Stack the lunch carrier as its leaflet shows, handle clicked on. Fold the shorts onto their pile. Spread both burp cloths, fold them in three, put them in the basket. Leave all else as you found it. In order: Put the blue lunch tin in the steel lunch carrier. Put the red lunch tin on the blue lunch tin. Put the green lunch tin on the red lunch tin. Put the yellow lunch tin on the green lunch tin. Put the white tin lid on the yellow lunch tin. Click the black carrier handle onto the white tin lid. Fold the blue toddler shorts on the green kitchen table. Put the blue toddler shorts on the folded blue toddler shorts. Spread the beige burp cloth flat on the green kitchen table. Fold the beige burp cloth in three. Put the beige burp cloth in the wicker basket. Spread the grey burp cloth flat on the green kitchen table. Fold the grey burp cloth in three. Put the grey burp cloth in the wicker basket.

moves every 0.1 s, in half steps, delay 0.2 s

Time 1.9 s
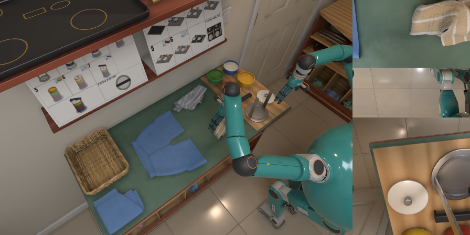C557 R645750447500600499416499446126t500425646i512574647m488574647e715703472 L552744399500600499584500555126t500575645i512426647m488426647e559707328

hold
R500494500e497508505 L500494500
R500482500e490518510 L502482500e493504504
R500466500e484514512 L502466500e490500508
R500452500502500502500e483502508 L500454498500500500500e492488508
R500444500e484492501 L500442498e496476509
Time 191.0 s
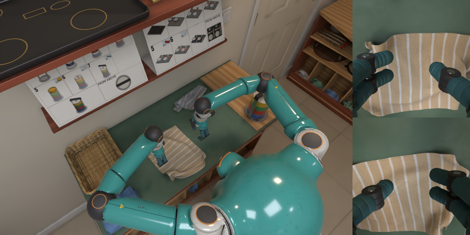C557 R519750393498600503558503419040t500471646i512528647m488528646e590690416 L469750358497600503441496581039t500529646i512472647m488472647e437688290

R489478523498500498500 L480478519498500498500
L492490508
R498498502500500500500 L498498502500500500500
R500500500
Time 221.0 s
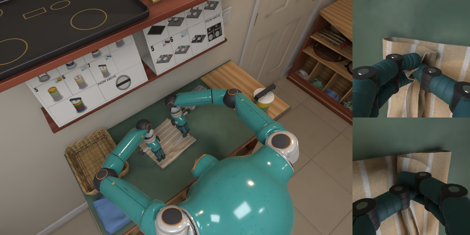C557 R504783405526593473564462434000t500502642i512493642m488505647e560711410 L471783368526593473436537567000t500508644i512502644m488497647e427715316

R512496489e514490507 L512494487
R513494487 L515494484
R513492487 L515494484
R513494485 L515494484
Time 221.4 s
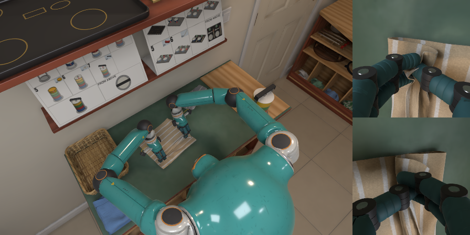C557 R506782403526593473565462433000t500502642i512493642m488505647e562709412 L473782366526593473436537567000t500508644i512502644m488497647e427715315

R512494487 L513494485
R508496492 L508496490
hold
L500500500
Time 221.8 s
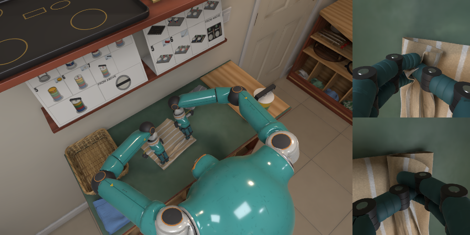C557 R508781401526593473564462433000t500502642i512493642m488505647e565709413 L476781363526593473436537567000t500508644i512502644m488497647e426715314

hold
R502498500502500500500 L502498498
R510490490505500503500 L508490492503500503500
R518480482508500508500 L515482484508500507500
R522476479508500510500 L518478480510500508500
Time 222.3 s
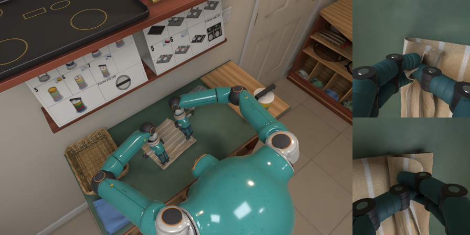C557 R509780400525593474565464433000t500502642i512493642m488505647e567708413 L477780362525593474435536567000t500508644i512502644m488497647e425714314

R523478476508502508500 L520478479510500508500
R525482474510502508500 L520482477508502508500
R527486474510500508500 L522488477506502507500
R527492474505500505500 L523494474505500505500
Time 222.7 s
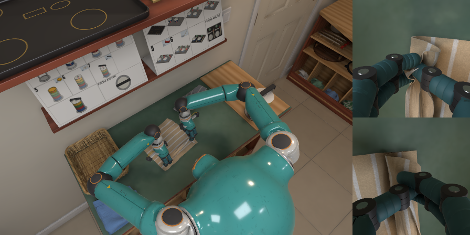C557 R514775395518596481566473430000t500502642i512493642m488505647e576705416 L481775358519596481434527570000t500508644i512502644m488497647e423711311

R527498472503502503500 L523498474505500505500
R527504472503502503500 L523502474503500505500
R527508472503500503500e519496504 L523506474503500503500
R529510473502500502500e517498502 L522508477502500502500e500502500
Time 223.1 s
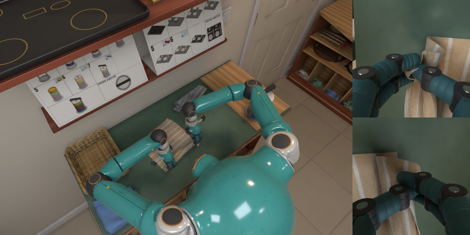C557 R520774388514598484567479429000t500502642i512493642m488505647e582704417 L486775352515598484433521571000t500508644i512502644m488497647e423711311

R527510474504500501500 L522508477502500502500
R525510474505500503500 L522508477503502503500
R523510476 L520510477503502503500
R515506486 L512504487502500502500
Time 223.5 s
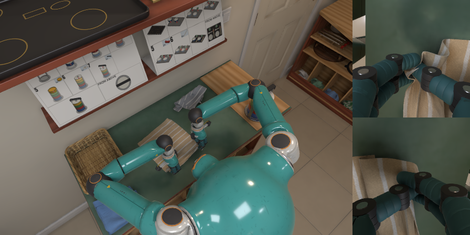C557 R526777382512598487567482428000t500502642i512493642m488504647e586704418 L491777347513598486433519572000t500508644i512502644m488497647e423712311

R505502495500502500500
hold
R500500500500500500500
R498498502 L498500500
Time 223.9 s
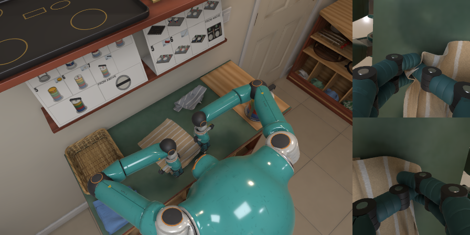C557 R527777380512598487567483428000t500502642i512493642m488504647e587705418 L492777345512598487433517572000t500508644i512502644m488497647e424713311

R490494512498498498500 L490496510498500498500
R480490523495498495500 L482490520495500495500
R475488526494500493500 L477490524494498493500
R473490528494500493500 L477492524494498493500
R473492528492498493500 L477496524492498493500
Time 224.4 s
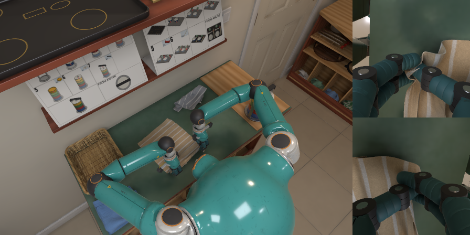C557 R525776384514598485567479429000t500502642i512493642m488504647e584704418 L490776348514598485433521572000t500508644i512502644m488497647e423711311

R473496528490498492500 L477498526490500492500
R475504528490500492500 L477504526490500490500
R473508526490500490500 L477508524490498490500
R473512526489498488500 L478512521490498490500
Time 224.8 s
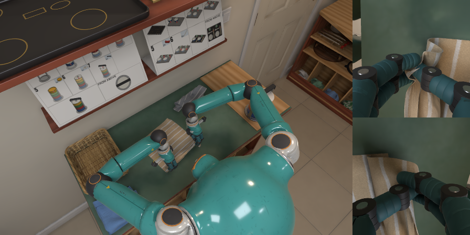C557 R519774390520596479566471431000t500502642i512493642m488504647e578705417 L485775353520596479434529570000t500508644i512502644m488497647e423711311

R475516526489498488500 L478516521490500490500
R478522523489500488500 L480520521489500488500
R478524523490500490500 L482522520489500488500
R480526521490500490500 L483522518490500490500
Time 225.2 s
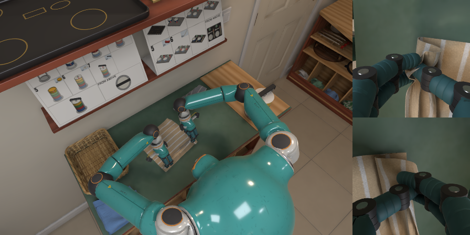C557 R514777395528591471564460434000t500502642i512493642m488504647e569708414 L480778358528592471437540566000t500508644i512502644m488497647e425714313

R482524518490500490500 L485522514490500492500
R490516510 L492514508493500495500
hold
R500500500500500500500
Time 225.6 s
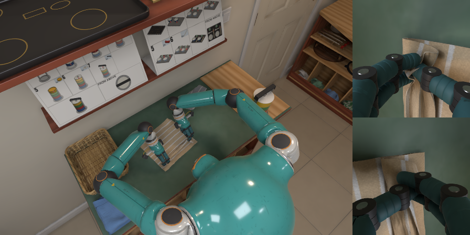C557 R510783399535587464560450438000t500502642i512493642m488504647e560712410 L477783362535587464440550562000t500508644i512502644m488497647e428718316

hold
hold
R500498500t500521485m500477486 Lt500473483i500516491m500524486
Rt500510492i500498497m500487491 L500498500t500483489i500506495m500513491
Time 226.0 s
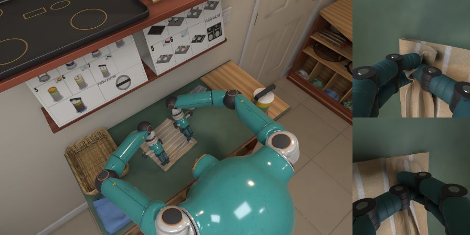C557 R509783399535586464560450438000t500502642i512493642m488504647e560712410 L477783362535587464440550562000t500508644i512502644m488497647e428717316

R500496500t500487501i500518503m500507498 L500496500t500504498i500486501m500492498
R500496500t500471504i500527504m500522500 L500496500t500519501i500472503m500477500
R500496500t500470504i500532505m500526502 L500496500t500523502i500469504m500475501
Rt500473505m500520502 Lt500521502i500476502
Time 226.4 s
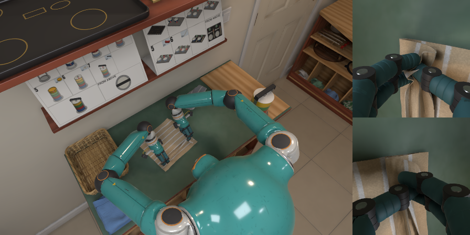C557 R510782400535586464560450438000t500500640i512496641m488504644e560712410 L477782362535587464440550562000t500508643i512498643m488494645e428717316

R500496500 L500496502t500509500i500490500m500491500
Lt500502500i500498500
R500496500i500503500 L500496500
hold
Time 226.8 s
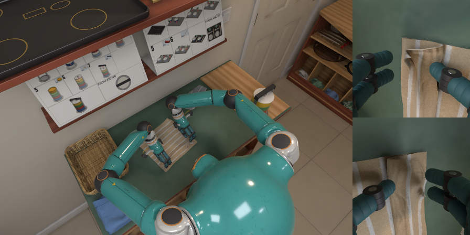C557 R510782400535586464560450438038t500472645i512526646m488527646e560712410 L477781362535587464440550562042t500530645i512471646m488472647e428717316

R500498500 L500498500
hold
hold
R500496498512500510500t500495500i500506500m500506500e521482512 L502496500510500510500t500506500i500495500m500494500
R501492496523500522500t500492500i500508500m500508500 L503492497523500522500t500508500i500492500m500492500
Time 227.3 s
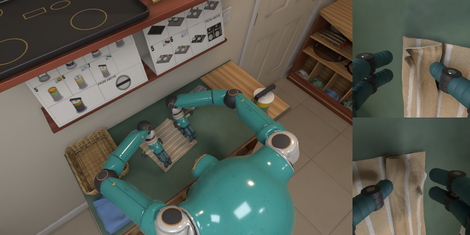C557 R510781399535586464560450438040t500471645i512528646m488528646e561712410 L477781362535587464440550562040t500529645i512472646m488472646e428717316

R503488495526500527500 L505488497526500527500t500507500i500493500m500493500
R503490493526500525500 L505490497526500525500
R501490494526500525500 L506490499526500525500
R501492494526500525500 L505492497526500525500
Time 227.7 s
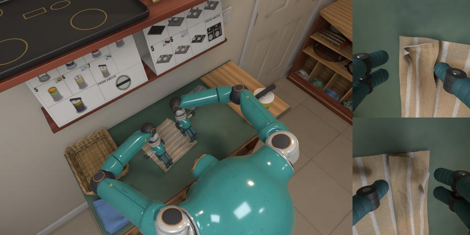C557 R510780399521595478566470432053t500464645i512534646m488534646e571706415 L478780362521595478434530569054t500536645i512465646m488465646e424712313

R503496493526502525500 L507494496526500525500
R503498493526502525500 L508496498526500525500
R503500493526500525500 L505500497526500525500
R503500493526500525500 L507500496526500523500
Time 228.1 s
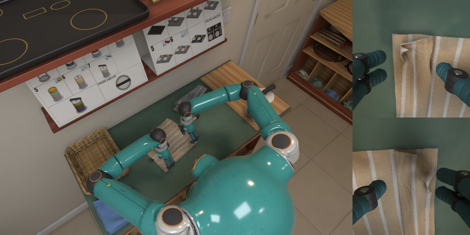C557 R509778398502600498569497428055t500463645i512535646m488535646e579704417 L478778362502600498431503572055t500537645i512465646m488464646e423709313

R501502494526500525500e521498503 L507500496524500523500
R501502494526500525500 L508502498524498525500
R503502493526500525500 L508504498526498527500
R503502493524500523500 L507502496526500523500e522510524
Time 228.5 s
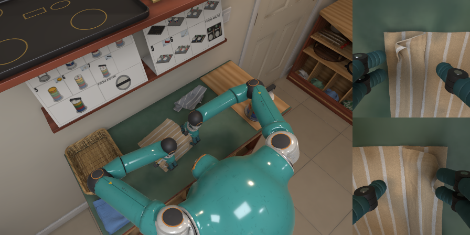C557 R509778396484597518567524430055t500463645i512535646m488535646e584704418 L479778361484597517433477570055t500537645i512465646m488464646e426710316

R499500496514500515500 L505500497515500513500
R500500498505500505500 L502500500505500505500
hold
hold
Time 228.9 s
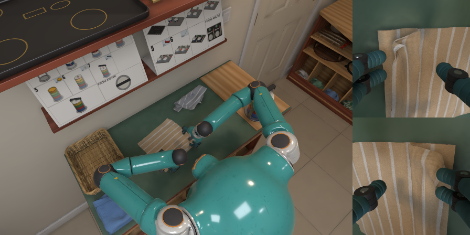C557 R509778395470591530563542435055t500463645i512535646m488535646e587707417 L481778361471591531437458565055t500537645i512465646m488464646e428711319

R499502496495500495500t500504500i500496500m500496500 L498500498498500498500t500496500i500504500m500504500
R498504492492500492500t500512500i500488500m500488500 L497502495495500495500t500488500i500512500m500512500
R498504492490500490500 L497504495494500493500
R498504492489500488500t500512500i500488500m500488500 L495504495495500495500t500488500i500512500m500512500
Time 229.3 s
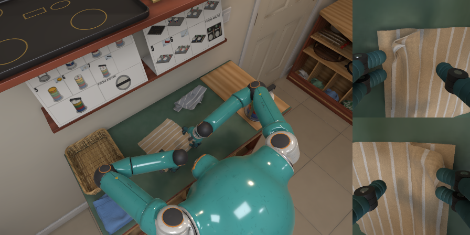C557 R509779395473592528564539434052t500465645i512534646m488534646e585706417 L480778361471591530437459565052t500535645i512466647m488466646e428711318

R498504492489500488500t500503500i500498500m500498500 L495502495495500495500t500497500i500502500m500502500
R500504490490500490500t500512496i500491497m500491497 L497502495495500495500t500488497i500509498m500509498
R498504490490500490500t500505500i500495500m500495500 L496504493495500495500t500496500i500505500m500505500
R498504492490500490500t500511497i500491498m500491498 L495504495495500495500m500504500
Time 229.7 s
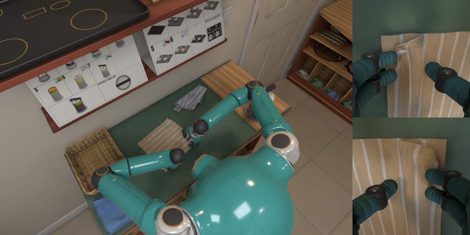C557 R509780393480596521566529431029t500476645i512523646m488523646e583706417 L479779359476593526435464567029t500524645i512477647m488477646e426711316

R498504492490500490500t500498502i500501502m500501502 L495502495495500495500t500498500i500502500m500502500
R500504492490500490500t500505499i500496499m500496499 L497502495495500495500t500484494i500512496m500512496
R501502494t500515494i500488496m500488496 L497502497t500495499i500504499m500504499
R500502498498500498500t500498501i500501501m500501501 Lt500488496i500511497m500510497
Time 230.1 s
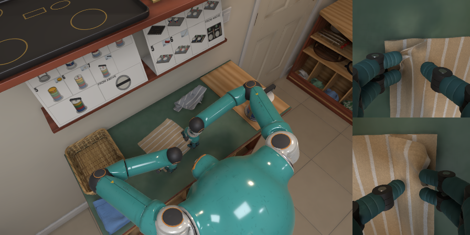C557 R509781391488598513568518429016t500484644i512517646m488517646e580705417 L479780358479595522434469568019t500518645i512482646m488482646e424711314

Lt500510504i500494503m500494503
Lt500509503
Rt500492502i500506501m500506501 L500502500498500500500t500512503i500490502m500491502
R500504502495500495500t500493501i500506500m500506500 L500504500495500497500t500509502i500491501m500492501
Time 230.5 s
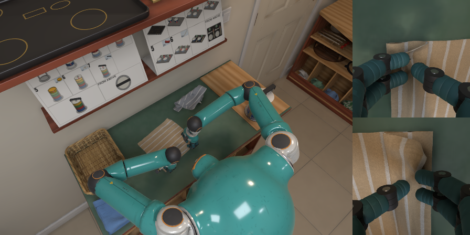C557 R509781390489599511569516429014t500484644i512516646m488516646e579706417 L478780358480596521433471569006t500511643i512488645m488487645e424711313

R498508502490500490500 L500506502495500495500t500506501i500494500
R497508503492500492500 L498508500
R497508503 L498510500
R498510502 L498510502
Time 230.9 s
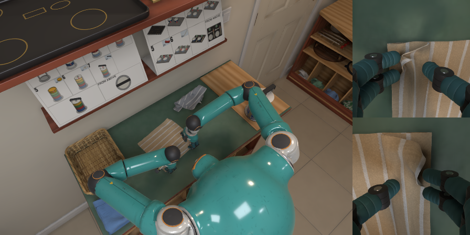C557 R509782390494600507569509428028t500477646i512522647m488522647e578706417 L478781358482597519433474569027t500523646i512479647m488479647e424711313

R500510502 L500508502
R500510502 L498508502
R498508500 L498508502
R498506500
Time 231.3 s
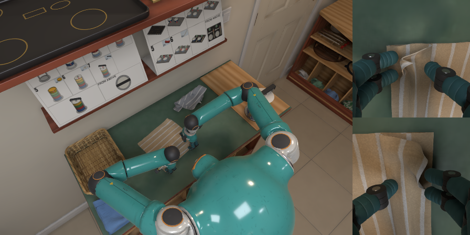C557 R509784391494600506569509428029t500476646i512523647m488522647e578707416 L478783358482597519433474569028t500523646i512478647m488478647e424712313

L500502500
hold
hold
Rt500505500i500496500m500496500 Lt500495500i500504500m500505500
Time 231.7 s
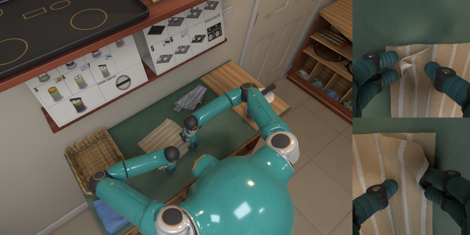C557 R508785391494600507569509428029t500476646i512523647m488522647e577708416 L478784359482597519433474569029t500523646i512478647m488478647e424712313

Rt500506500i500495500m500495500 Lt500494500i500505500
Ri500495500m500495500 Lt500494500i500505500m500506500
Rt500506500i500495500m500495500 Lt500494500i500505500m500506500
Rt500506500i500495500m500495500 Lt500494500i500505500m500506500
Rt500506500i500495500m500495500 Lt500494500i500505500m500506500
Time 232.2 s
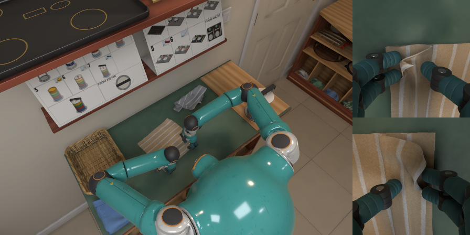C557 R508785391494600506569509428019t500482646i512518647m488518647e577708416 L478784359482597519433474569018t500518646i512482647m488483647e424713313

Rt500506500i500495500m500495500 Lt500494500i500505500m500506500
Rt500506500i500495500m500495500 Lt500494500i500505500m500506500
Rt500506500i500495500m500495500 Lt500494500i500505500m500506500
Rt500506500i500495500m500495500 Lt500494500i500506500m500506500
